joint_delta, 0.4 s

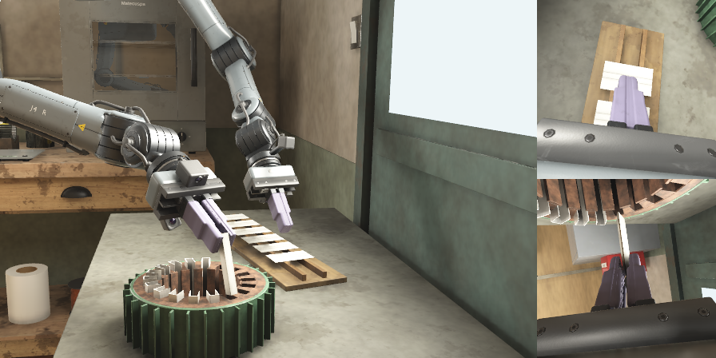R joints -12 11 -13 92 38 -25 15, 488 -373 143, 75 -45 -48, 51 86 -1, 10. L joints 29 24 -79 78 -5 -24 -134, 469 -26 76, 49 -51 -71, -73 -69 0, 0. Torso joints 652. Base. Camera 785 -1033 353, -32 93 -18, 94 33 1

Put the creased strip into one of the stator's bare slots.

R502499506494484486510498 L500499500499500500500500
